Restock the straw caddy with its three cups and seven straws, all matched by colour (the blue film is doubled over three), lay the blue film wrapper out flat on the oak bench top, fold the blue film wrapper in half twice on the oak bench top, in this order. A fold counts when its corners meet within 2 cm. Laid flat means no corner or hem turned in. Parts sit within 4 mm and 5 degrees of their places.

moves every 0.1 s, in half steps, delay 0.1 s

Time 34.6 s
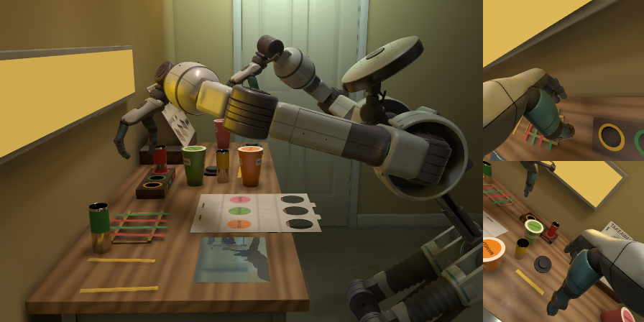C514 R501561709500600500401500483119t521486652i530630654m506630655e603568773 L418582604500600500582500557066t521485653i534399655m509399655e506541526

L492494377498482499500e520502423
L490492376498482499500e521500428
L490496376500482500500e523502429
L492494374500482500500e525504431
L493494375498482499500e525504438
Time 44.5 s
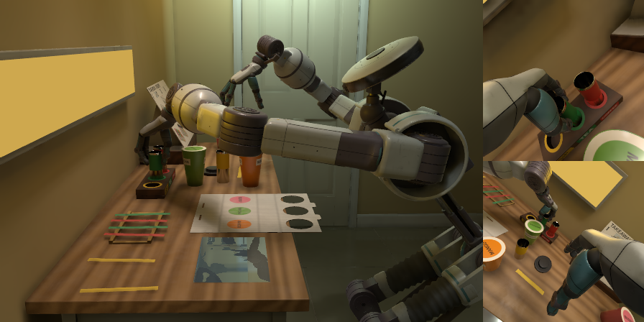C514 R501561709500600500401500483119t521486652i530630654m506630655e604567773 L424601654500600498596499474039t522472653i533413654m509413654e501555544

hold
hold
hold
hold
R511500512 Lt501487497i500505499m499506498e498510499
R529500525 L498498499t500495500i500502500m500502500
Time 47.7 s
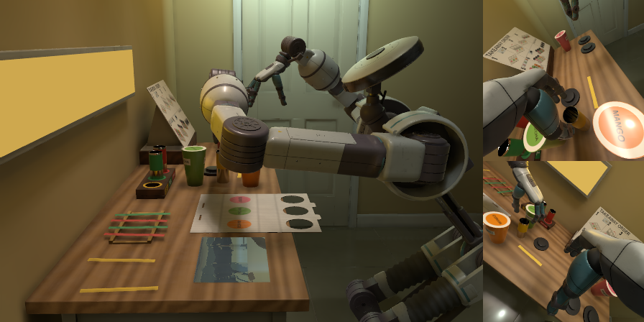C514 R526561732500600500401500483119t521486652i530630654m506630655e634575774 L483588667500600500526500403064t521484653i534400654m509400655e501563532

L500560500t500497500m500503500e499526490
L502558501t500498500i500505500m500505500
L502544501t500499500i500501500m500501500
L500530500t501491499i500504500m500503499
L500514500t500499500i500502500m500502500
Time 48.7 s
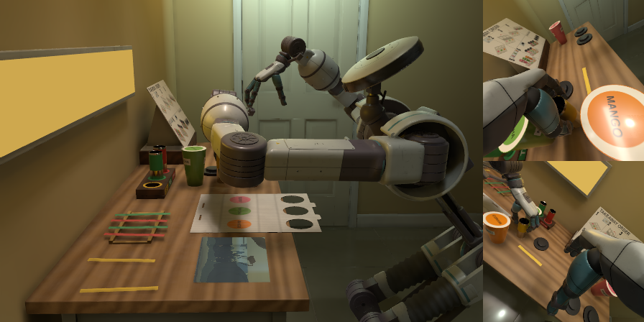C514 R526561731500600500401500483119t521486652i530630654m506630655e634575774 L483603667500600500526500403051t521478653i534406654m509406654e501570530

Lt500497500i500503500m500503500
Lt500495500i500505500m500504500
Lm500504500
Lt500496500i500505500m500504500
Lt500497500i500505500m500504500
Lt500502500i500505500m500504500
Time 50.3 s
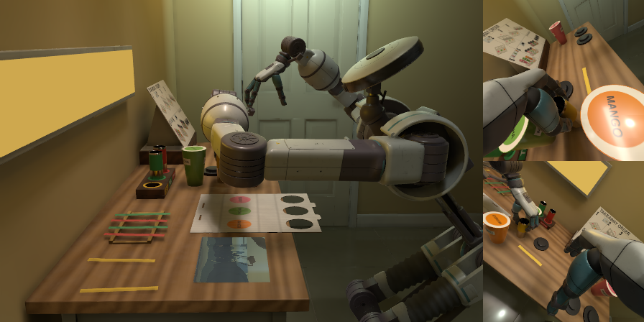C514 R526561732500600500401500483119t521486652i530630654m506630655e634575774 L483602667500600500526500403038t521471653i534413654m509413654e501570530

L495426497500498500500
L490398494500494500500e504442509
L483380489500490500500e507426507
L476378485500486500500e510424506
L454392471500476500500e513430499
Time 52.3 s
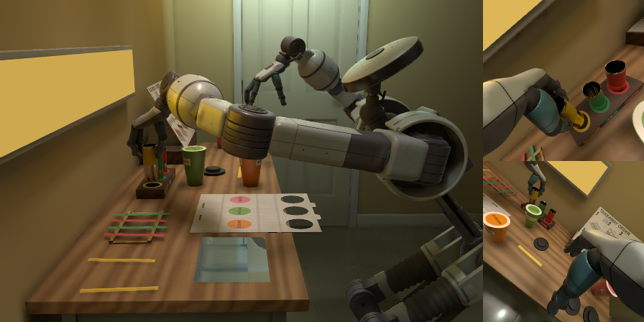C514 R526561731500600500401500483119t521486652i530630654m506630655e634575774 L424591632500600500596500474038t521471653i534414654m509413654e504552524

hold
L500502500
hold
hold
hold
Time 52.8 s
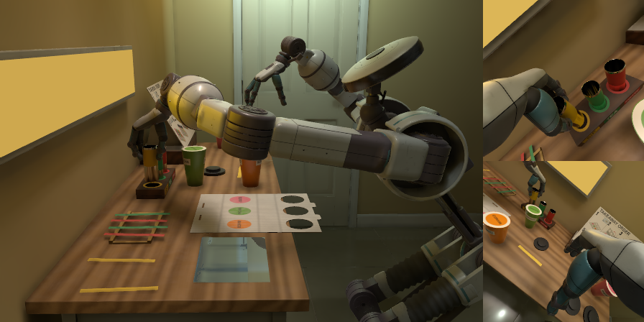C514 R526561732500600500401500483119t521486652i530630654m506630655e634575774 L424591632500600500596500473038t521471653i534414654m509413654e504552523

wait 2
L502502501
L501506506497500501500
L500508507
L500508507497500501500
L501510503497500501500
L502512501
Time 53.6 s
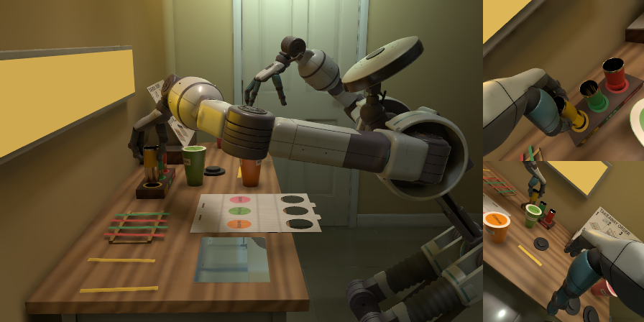C514 R526561732500600500401500483119t521486652i530630654m506630655e634575774 L424593633500600498596500473038t521471653i534414654m509413654e504552525

L500512500
L498510499
L498510499
L500510500
L502510501
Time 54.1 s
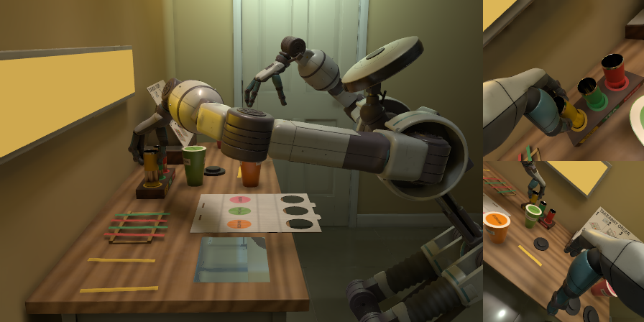C514 R526561732500600500401500483119t521486652i530630654m506630655e634575774 L424596633500600497596500473038t521471653i534414654m509413654e503554525

L500510500
L500512500
L500512500
L502512501
L500512500t503483497i499508499m500508497
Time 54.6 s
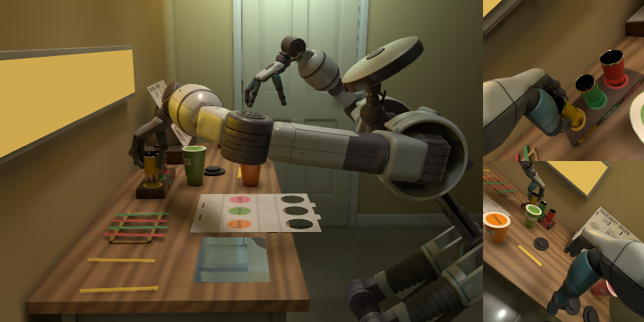C514 R526561732500600500401500483119t521486652i530630654m506630655e634575774 L424599633500600497596500474038t521471653i534414654m509413654e503556525

L500512500
L500510500
L500500500
hold
hold
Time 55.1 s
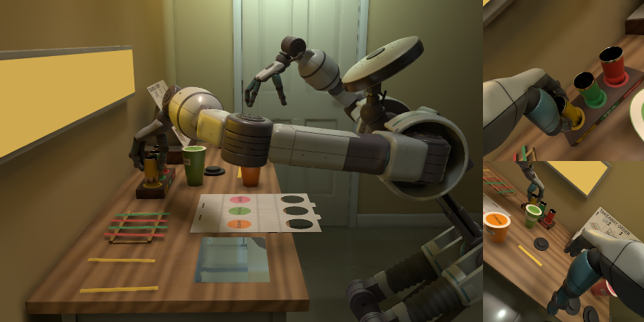C514 R526561731500600500401500483119t521486652i530630654m506630655e634575774 L424600633500600498596500474038t523471653i534413655m509413654e503557524

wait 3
Lt501484497
Lt500492499i499504499m500504499
Lt501500500i500499500m500500501
Lt500501500m500499500
Li500499500
Li500499500m500499499
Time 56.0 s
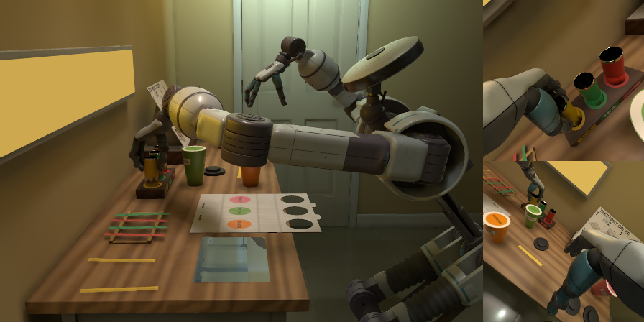C514 R526561731500600500401500483119t521486652i530630654m506630655e634575774 L424600633500600497596500474041t522473653i534412655m509412655e503557524

Lt500501500i500498500m500498500
Lt500505500i500494500m500494500
Lt500510500i500492500m500490500
Lt499507500m500492500
Li499496500m500497500
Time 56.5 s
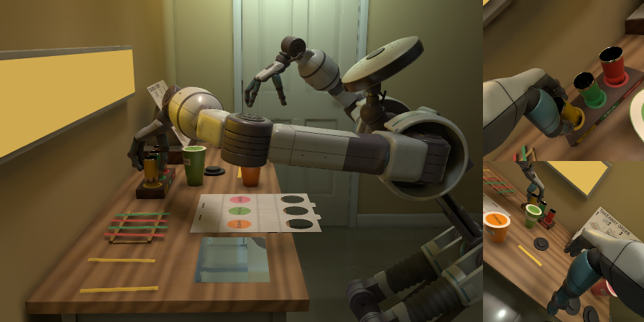C514 R526561732500600500401500483119t521486652i530630654m506630655e634575774 L424601633500600497596500473057t522481653i534404655m509402654e503557525

Li499499500
hold
L502492501
L502480501
L500456500
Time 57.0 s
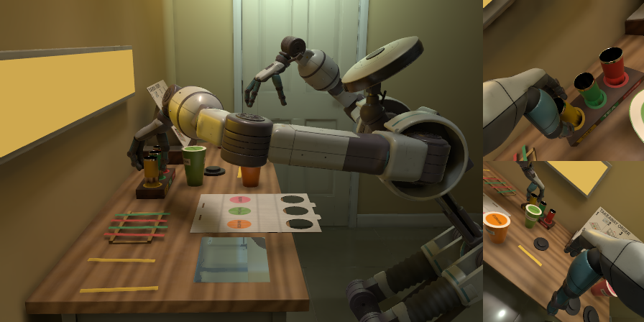C514 R526561731500600500401500483119t521486652i530630654m506630655e634575774 L424599633499600497596500473059t522482653i533403655m509403654e503556525

L500430500
L500408500e507452511
L500398500e508446517
L502398501e508448521
L502406501e509452520
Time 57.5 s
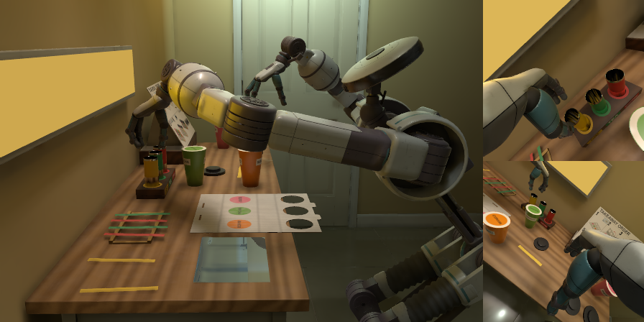C514 R526561732500600500401500483119t521486652i530630654m506630655e634575774 L424575633500600498596500473059t522482653i533403655m509403654e505545528

L500428500e507460519
L500450500
L498476499
L498492499
hold
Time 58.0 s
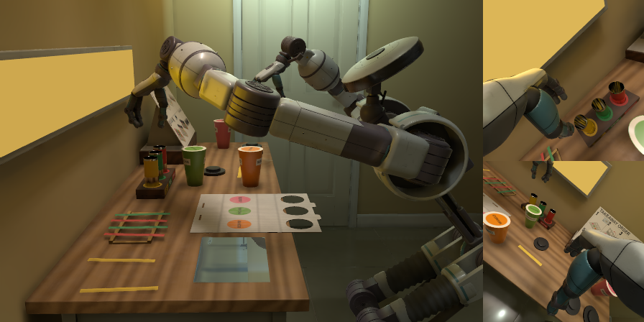C514 R526561731500600500401500483119t521486652i530630654m506630655e634576774 L424563633500600497596500473059t522482653i533403655m509403654e506539531

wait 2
B499499500
B498495500
B496490500
B493485500
B491481500
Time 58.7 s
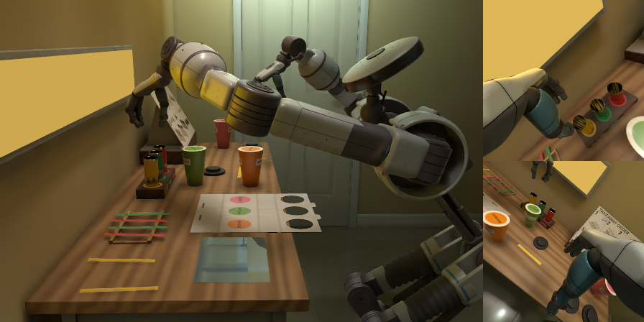C514 R527561735500600500401500483119t521486652i530630654m506630655e635576777 L426564636500600498596500473059t522482653i533403655m509403654e508539534

L502498504 B489477500
B488473500
B486470501
B485467501
B484465500
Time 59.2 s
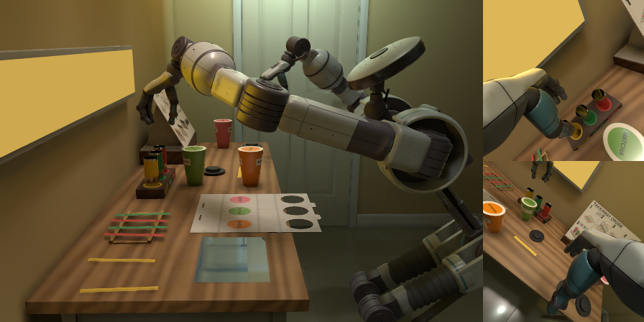C514 R534561750500600500402500483119t521486652i530630654m506630655e642576792 L433564651500600497596500474059t522482653i533403655m509403654e515539549

B484463500
B483463500
B483463500
B483463500
B484464501
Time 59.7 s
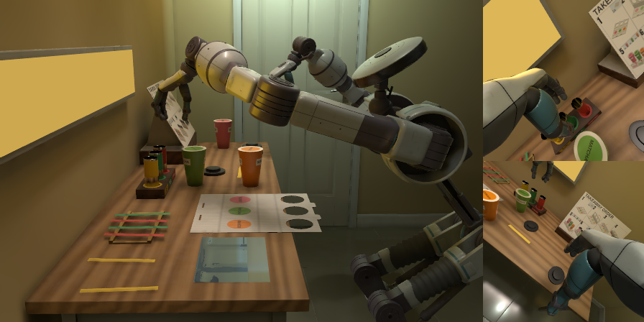C514 R544561770500600500402500483119t521486652i530630654m506630655e651576812 L442563671500600497596500474059t522482653i533403655m509403654e524539569

B485466501
B486468500
B487471500
B488475500
B490479500
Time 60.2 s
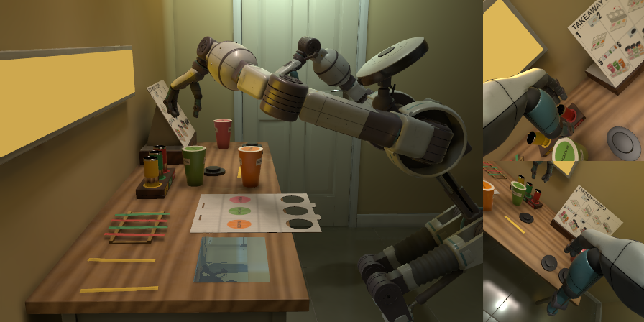C514 R551561787500600500402500483119t521486652i530630654m506630655e658576829 L450563688499600497596500474059t522482653i533403655m509403654e532539586

B492483500
B494487500
B496492500
hold
hold
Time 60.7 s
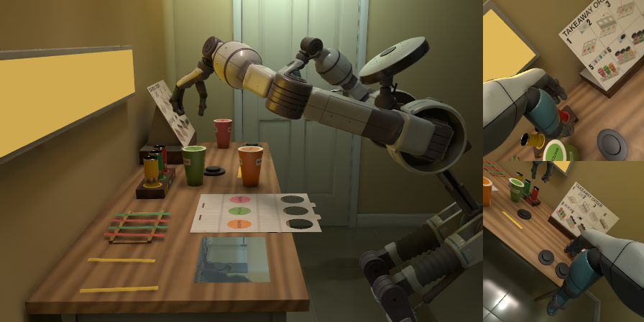C514 R554561793500600500402500483119t521486652i530630654m506630655e661576835 L453563694499600497596500474059t522482653i533403655m509403654e535539592

hold
hold
hold
hold
hold
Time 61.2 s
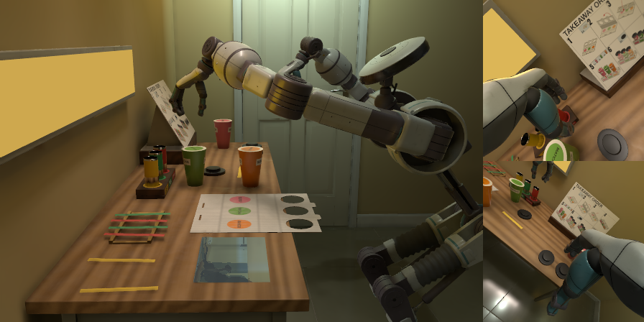C514 R554561792500600500402500483119t521486652i530630654m506630655e661576835 L452563694500600497596500474059t522482653i533403655m509403654e534539592

hold
hold
Lt500503501i499495501m500505498
Lt500513501i496484501m498525485
Lt500523500i494474500m498539462
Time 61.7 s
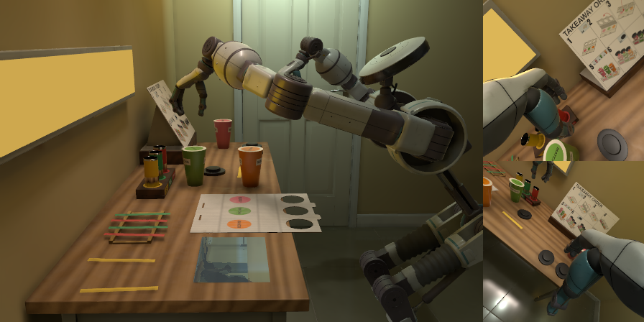C514 R554561792500600500402500483119t521486652i530630654m506630655e661576835 L452563694500600497596500474061t521486654i532397656m508411650e534539592

Lt500524498i491478498m500534450
Lt500520497i492484496m501518460
Lm501504477
Lm501501490
Lm500500495
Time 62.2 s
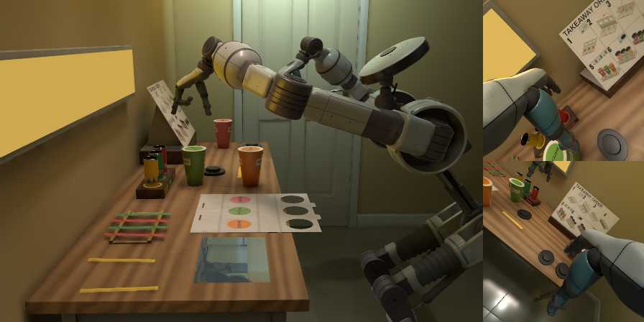C514 R554561792500600500402500483119t521486652i530630654m506630655e661576835 L452563694499600497596500474084t521513652i522371653m508445595e534539592

hold
Lm500500499
L501500491500498500500t500491501i499511502
L500500477500492500500t500487502i499514502
L498500447500482500500t500486501i500515501
L498500413500472500500t500488500i500512500e513496445
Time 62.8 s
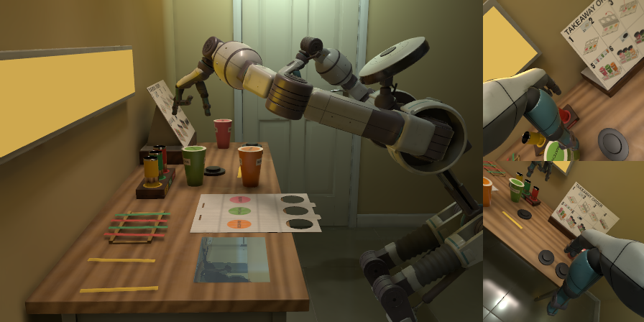C514 R554561793500600500402500483119t521486652i530630654m506630655e661576835 L452564690500600497598500478069t522504653i521382654m508445593e535539588

L498500390500466500500t500489500i500511500e520494430
L500500380500462500500t500490499i500511495e524492428
L499506377501460498500t500490495i501511490e527494427
L497510377501460498500t501488487i502510485
L497516377500460500500t502489482i503509485
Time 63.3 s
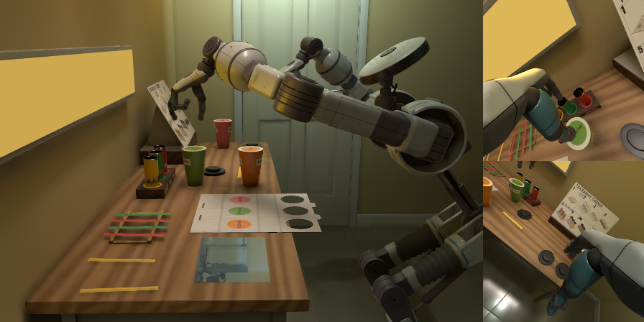C514 R554561792500600500402500483119t521486652i530630654m506630655e661576835 L452564660500600499599500512042t522486650i522402647m508445593e541538568

L498522379498462499500t502493486i502509491e525510438
L498528379498462499500t501494492i502509496e527504442
L498532379498462499500t501492497
L499538381498462499500t500490499i501505500
L498540383498464499500i500505500e525518449
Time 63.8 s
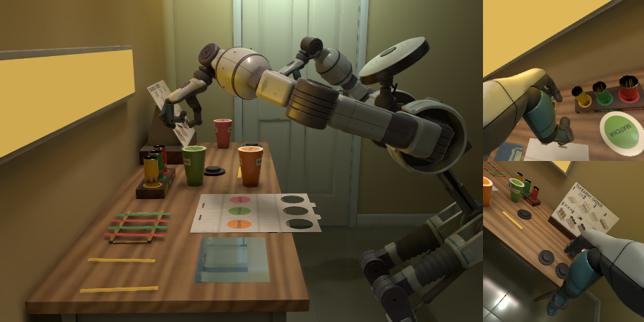C514 R554561792500600500402500483119t521486652i530630654m506630655e661576835 L451571627501600499589500546021t524472634i526415635m508445593e548542551

L497544385498464499500t500498500i500504500e525518452
L498544383500464500500t500500499e524520454
L500546384500464500500t500499500e521522459
L500546384497464501500t500497500e522522462
L499546386497464501500t500500499i500502500m500500499e520526465
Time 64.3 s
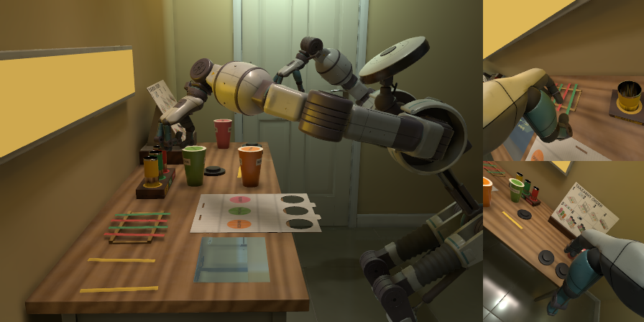C514 R554561792500600500402500483119t521486652i530630654m506630655e661576835 L450583595501600500568499573014t524467633i526419635m508445593e555548539

L499544386500464500500t501497498i501505498m500500497e521524466
L498544383500464500500t500501500i500499500m500501500e519524470
L498542383499464502500t500497500i500501499m500500499e513524475
L500544384497464501500t499500501i499497501m500500502e514522478
L500546384498464499500e514522481
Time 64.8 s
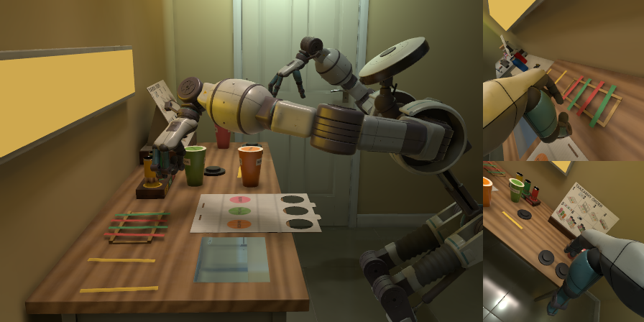C514 R554561792500600500402500483119t521486652i530630654m506630655e661576835 L449595564500600500540500592011t524464633i526421634m509446592e560554531

L498548390500464500500e509520486
L499552400499464502500
L499552426497470501500
L500546462497480501500
L500530488499490502500
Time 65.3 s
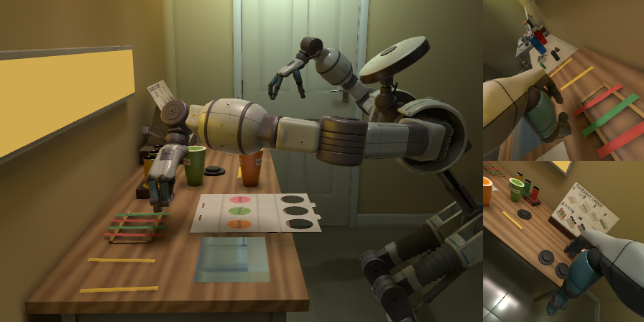C514 R554561792500600500402500483119t521486652i530630654m506630655e662575835 L449609538500600501510499600012t524465633i526419635m509446593e560561529

hold
L500500500
hold
hold
L495514504
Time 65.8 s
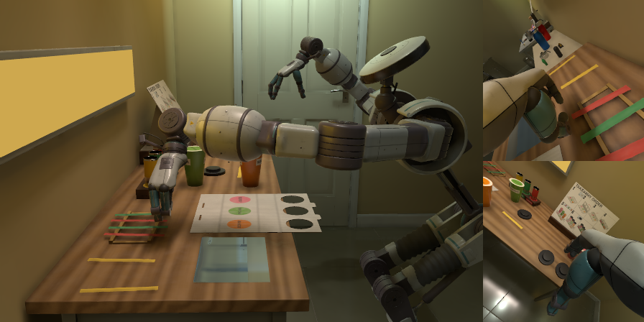C514 R554561792500600500402500483119t521486652i530630654m506630655e661575835 L449611538500600500507500600012t524465633i526419635m509446593e560562529

L491530506
L489550507
L490558505e491518506
L493550503
L499530502
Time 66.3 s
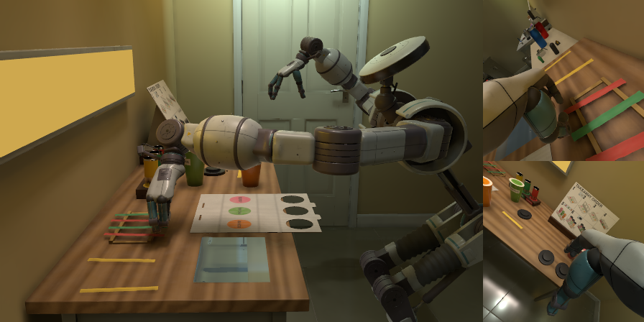C514 R554561792500600500402500483119t521486652i530630654m506630655e661576835 L446622539500600500507500600012t524465633i526419635m509446593e558566530

L500512500500500500500
hold
L500500500
hold
Lt500498500i500502500
Lt500495500i500505500
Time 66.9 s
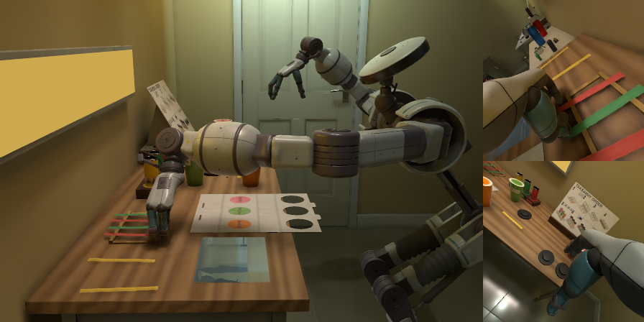C514 R554561792500600500402500483119t521486652i530630654m506630655e661575835 L446625539500600500507500600012t524465633i526419635m509446593e558567530

hold
Li500505500
Li500505500
Lt500498500i500505500
Lt500497500i500505500
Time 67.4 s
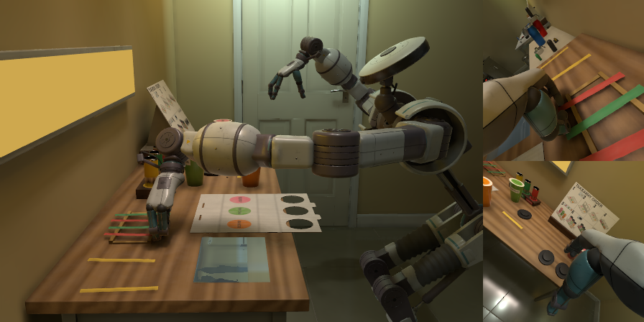C514 R554561792500600500402500483119t521486652i530630654m506630655e661575835 L446625539500600500507500600003t524460633i527426635m509446593e558567530

Lt500497500i500505500
Lt500496500i500505500
Lt500501500i500501500
Lt501498498i501502498m500500499
Lt501497498i501503498m500501496
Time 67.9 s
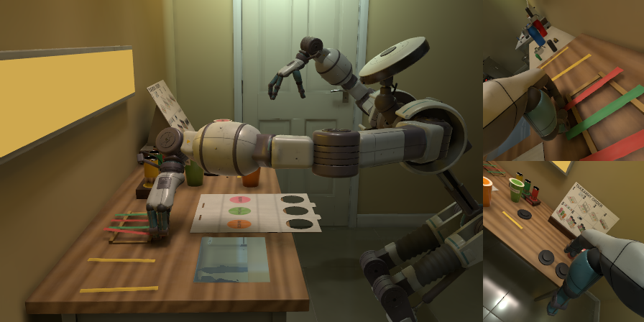C514 R554561792500600500402500483119t521486652i530630654m506630655e661575835 L446625539500600500507500600000t524458634i527431636m509446593e558567530

hold
Lt500496499i500503499m500500496
Lm500500496
Lm500500496
Lm500500496
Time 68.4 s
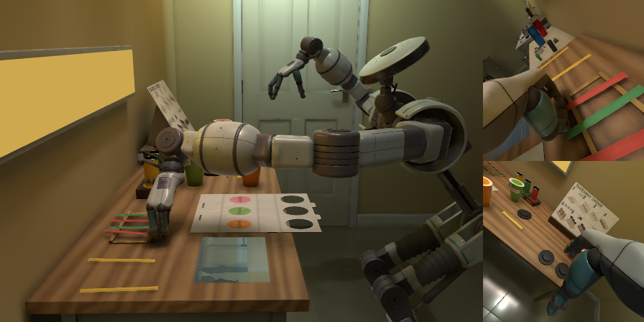C514 R554561792500600500402500483119t521486652i530630654m506630655e661575835 L446625539500600500507500600000t524457633i527431635m509446587e558567530

L500498500
L499484502m500500496
L499466506498504499500
L495436527493512493500
L489414552487520487500i501504498m500499499e474452538
